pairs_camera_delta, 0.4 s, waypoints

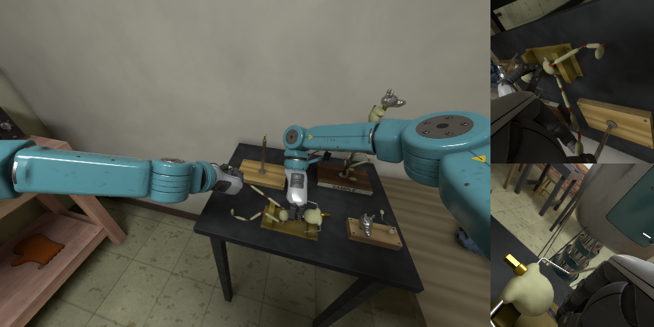R 149 150 549, 4 79 61, -23 60 -77, 0, tips 15 46 124, 21 54 126, 4 53 125. L -38 13 524, 9 -44 90, -80 -56 -19, 1, tips 24 -36 124, 16 -60 125, 7 -44 63. Base. Head -6 40. Camera 1379, 0 -77 -64

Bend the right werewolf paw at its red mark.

R: position x=+1 y=+4 z=+4 rotation rx=-0.1 ry=+0.0 rz=+0.0 thumb thumb_x=+1 thumb_y=+5 thumb_z=-1 index index_x=-1 index_y=-6 index_z=-2 middle middle_x=+0 middle_y=-2 middle_z=+0 | L: position x=+9 y=+1 z=-1 rotation rx=+3.0 ry=-12.1 rz=+13.1 grip=-1 thumb thumb_x=-8 thumb_y=-7 thumb_z=-2 index index_x=+1 index_y=+8 index_z=-3 middle middle_x=+0 middle_y=+0 middle_z=-1 | head pan=+0.2 tilt=-0.1
